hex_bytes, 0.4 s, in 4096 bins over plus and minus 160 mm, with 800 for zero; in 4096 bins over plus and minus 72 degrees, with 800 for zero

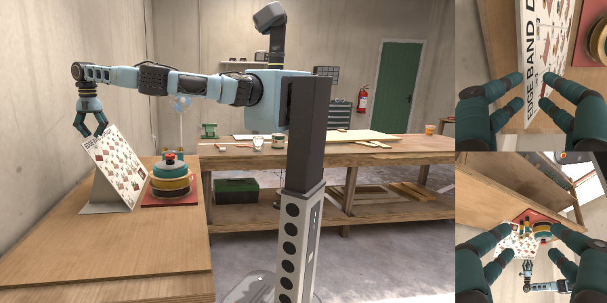R 125 155 1602, -46 74 -49, 73 0 -69, 46, tips 19 -31 131, 19 31 131, -19 30 131, -19 -31 131. L -501 205 999, 0 100 0, 99 0 13, 23, tips 19 21 130, 19 -18 130, -19 -17 129, -19 17 129. Base. Camera 1322, 0 26 97, 100 -2 0

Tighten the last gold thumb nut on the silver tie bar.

80080080080080080096F80080080080080080080080080080080080080780691C800800800B10800800800800800800800800800800800800800800800
